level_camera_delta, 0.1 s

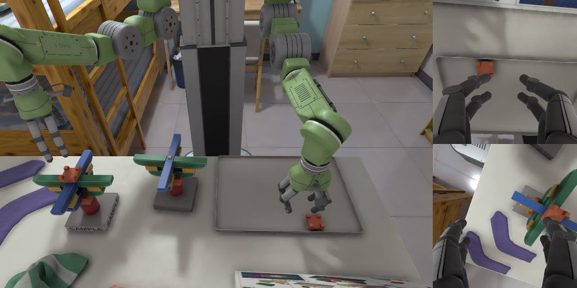R -445 462 526, 0 100 0, 44 0 -90, 126, tips 18 -74 147, 18 74 147, -18 74 147, -18 -74 147. L 207 598 398, 0 100 0, -100 0 1, 48, tips 18 32 146, 18 -32 146, -18 -32 147, -18 32 147. Base. Camera 688, -2 69 73, 100 3 0

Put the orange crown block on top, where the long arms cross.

R500500500i500500500m500500500 L537519490499499500501t500500500i500500500m500500500r500501500 B500500500
